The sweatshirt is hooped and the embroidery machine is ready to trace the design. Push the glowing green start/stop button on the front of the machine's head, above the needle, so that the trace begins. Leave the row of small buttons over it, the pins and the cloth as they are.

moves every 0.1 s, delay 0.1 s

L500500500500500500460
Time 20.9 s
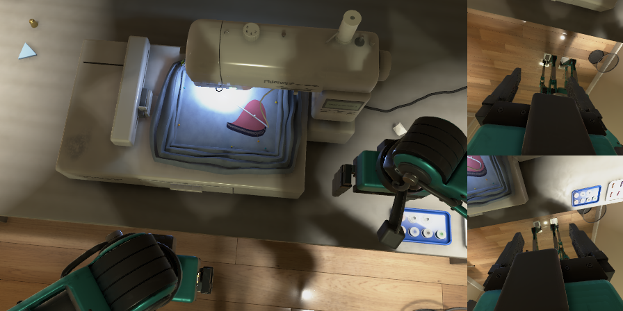C574 R555667282500600500600500491094e610622234 L479654249500600500600500491094e419595207

L493502499502500500460
L482506496505500500460
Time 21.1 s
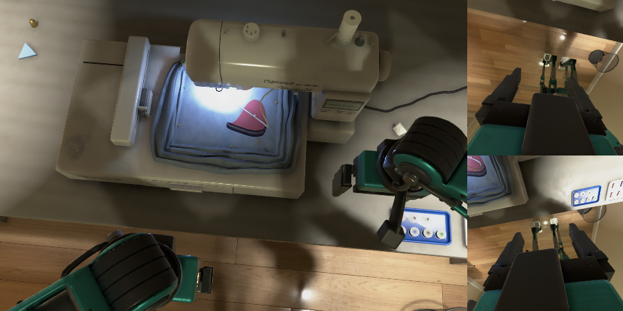C574 R555667282500600500600500491094e610622234 L479654249500600501600500491094e419595207

L469510494508500499500
L458514493511500499460
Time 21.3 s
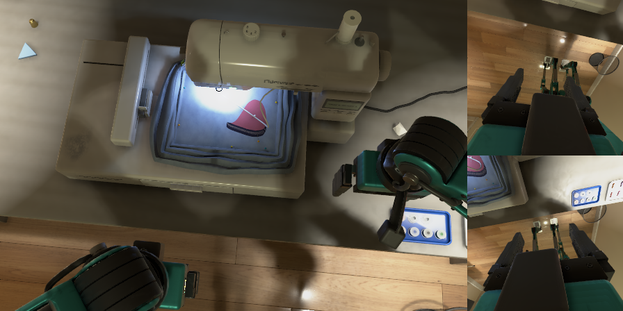C574 R555667282500600500600500491094e610622234 L474656248500600505600500491079e415598204

L453517495513500499460
L453518497513500499460
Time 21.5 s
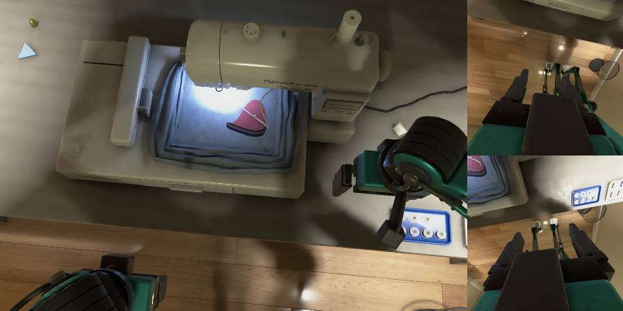C574 R555667282500600500600500491094e610622234 L464660247502599515600500491061e406607197

L457521503512500500460
L460526512513500500460
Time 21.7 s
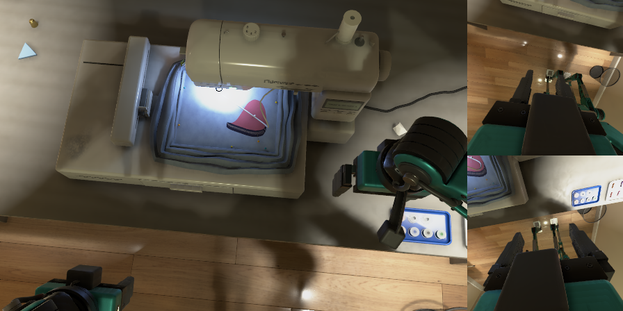C574 R555667282500600500600500491094e610622234 L454664247503597525600499491043e398625190

L470528523513500500461
L487527535512499500500
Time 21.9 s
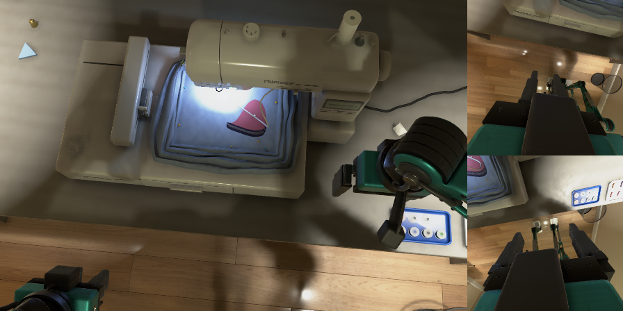C574 R555667282500600500600500491094e610622234 L446670250504594535600499491025e395646186

L504522544513499500500
L516517547514499500500
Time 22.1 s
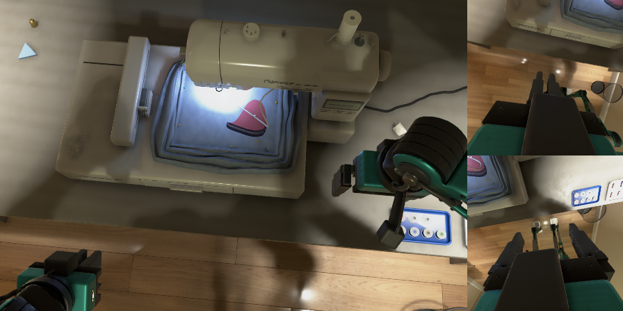C574 R555667282500600500600500491094e610622234 L445675259504590543600499491007e396655185

L522513546514499500500e502422519
L527509545514500499500e514420532
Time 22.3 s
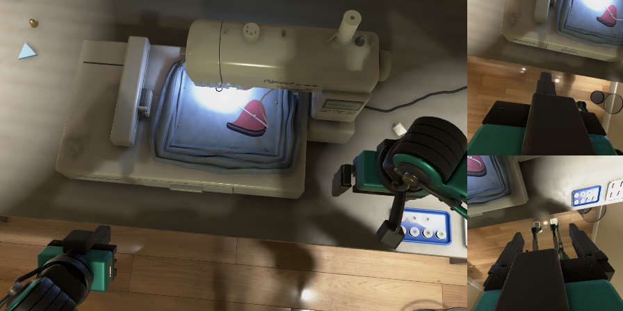C574 R555667282500600500600500491094e610622234 L448679269504585552600500492000e395645187

L533508544513501499500e524439544
L535506543513501499500
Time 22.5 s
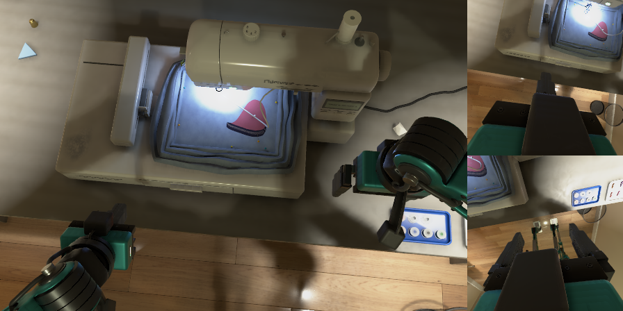C574 R555667282500600500600500491094e610622234 L455681279504579561600501492000e398626194

L537505541514501498500
L538504540514501498500
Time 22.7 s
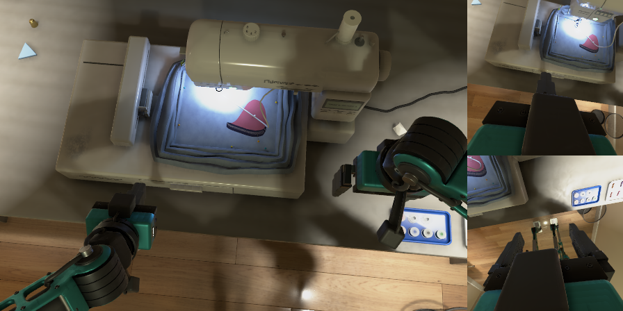C574 R555667282500600500600500491094e610622234 L462682288505573568600501492000e405617204

L539504540514501498500
L540503540514501498500
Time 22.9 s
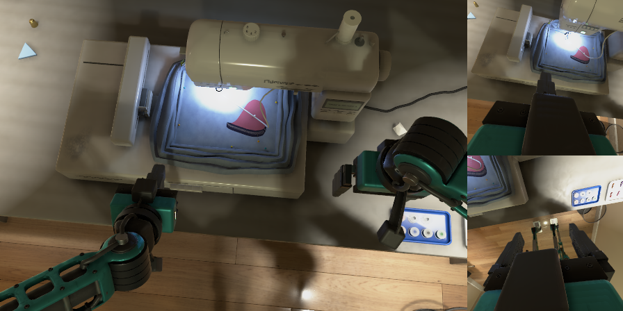C574 R555667282500600500600500491094e610622234 L470683297506566575600501492000e411615215

L540502539513500498500
L540502539513500498500
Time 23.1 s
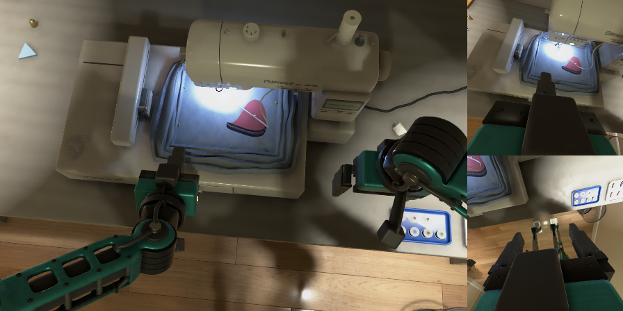C574 R555667282500600500600500491094e610622234 L479684306507557582600501492000e418616224

L536502534512501498500e535512532
L529501525510501499500e533503524
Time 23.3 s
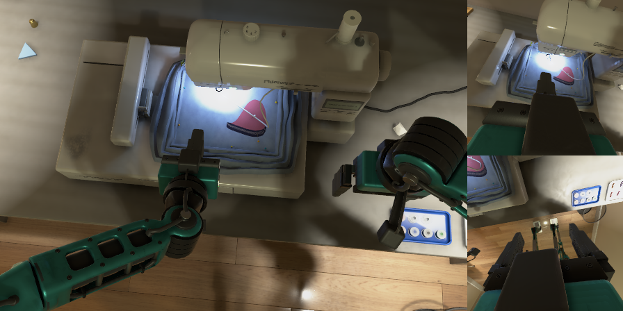C574 R555667282500600500600500491094e610622234 L487684314507549587600500492000e426619233

L519500515507500499500e525498515
L509500506
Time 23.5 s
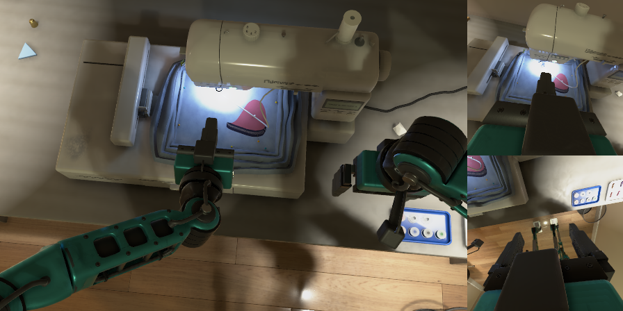C574 R555667282500600500600500491094e610622234 L492684319508543590600500491000e433620238

hold
L501500500
